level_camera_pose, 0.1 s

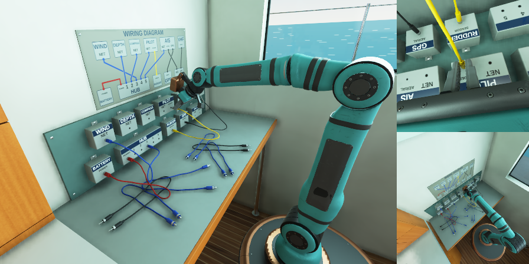R -120 339 987, -62 70 36, -51 0 -86, 12. Camera 531, -2 44 90, 100 4 0
R470585497438570536449500414012

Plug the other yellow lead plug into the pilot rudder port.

R468585498438570536449500414000
